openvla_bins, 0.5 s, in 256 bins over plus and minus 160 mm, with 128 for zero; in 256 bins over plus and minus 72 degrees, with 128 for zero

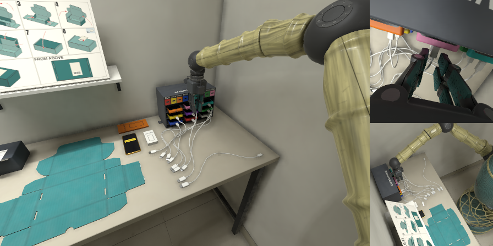R 57 -81 844, 0 83 56, 91 -23 34, 22. Base. Camera 532, 0 -83 -56

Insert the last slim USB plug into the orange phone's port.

141 127 96 128 128 128 49 128 128 128
